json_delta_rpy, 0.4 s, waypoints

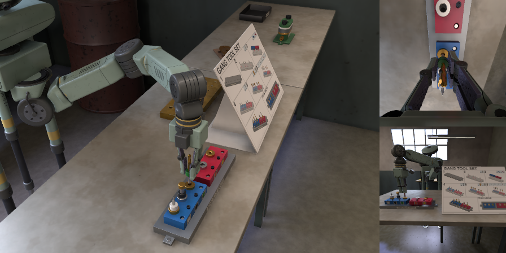R 801 -73 114, 0 0 -100, 100 0 0, 18. Base. Camera 1118 -764 767, -34 75 -56, 91 41 -1

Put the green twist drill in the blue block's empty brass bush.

{"arm": {"position": {"x": 0.0, "y": 0.0, "z": -8.0}, "rotation": {"roll": 0.2, "pitch": 0.1, "yaw": 0.0}, "grip": 0.00}, "base": {"forward": -0.5, "left": -0.1, "turn_left": 0.0}}
